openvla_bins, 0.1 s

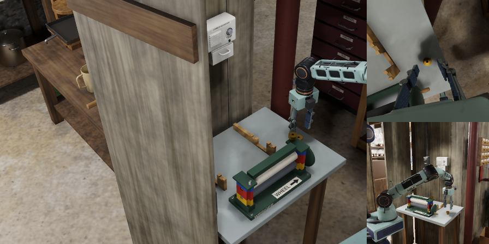R 464 19 1862, 8 75 65, 89 -35 30, 60. Base. Camera 2114, -8 -75 -65

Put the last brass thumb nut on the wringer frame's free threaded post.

127 129 129 128 126 127 111 128 128 128
